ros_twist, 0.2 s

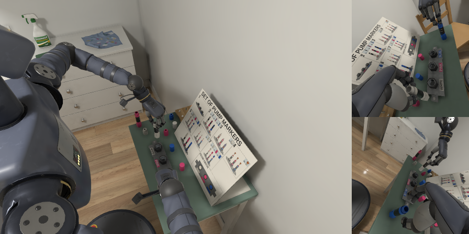R 335 -58 127, 0 0 -100, 17 99 0, 43, tips 15 18 124, 24 76 125, 6 76 125, -10 40 66, -21 39 60. L 424 255 134, 0 0 -100, -53 85 0, 15, tips 15 -31 124, 24 -61 125, 6 -60 125, -10 -41 58, -22 -41 53. Camera 243 -423 929, 26 63 -73, 91 -41 -3

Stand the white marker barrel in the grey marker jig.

right_twist: {linear: {x: 0.000, y: 0.000, z: 0.000}, angular: {x: 0.00, y: 0.00, z: 0.00}}
right_gripper: {position: 0.043}
right_thumb: {thumb_x: 0.000, thumb_y: 0.000, thumb_z: 0.000}
right_index: {index_x: 0.000, index_y: 0.000, index_z: 0.000}
right_middle: {middle_x: 0.000, middle_y: 0.000, middle_z: 0.000}
right_ring: {ring_x: 0.000, ring_y: 0.000, ring_z: 0.000}
right_little: {little_x: 0.000, little_y: 0.000, little_z: 0.000}
left_twist: {linear: {x: -0.050, y: -0.146, z: 0.017}, angular: {x: 0.01, y: 0.00, z: -0.16}}
left_gripper: {position: 0.000}
left_thumb: {thumb_x: 0.000, thumb_y: 0.000, thumb_z: 0.000}
left_index: {index_x: 0.000, index_y: 0.000, index_z: 0.000}
left_middle: {middle_x: 0.000, middle_y: 0.000, middle_z: 0.000}
left_ring: {ring_x: 0.000, ring_y: -0.004, ring_z: -0.007}
left_little: {little_x: -0.001, little_y: -0.005, little_z: -0.009}
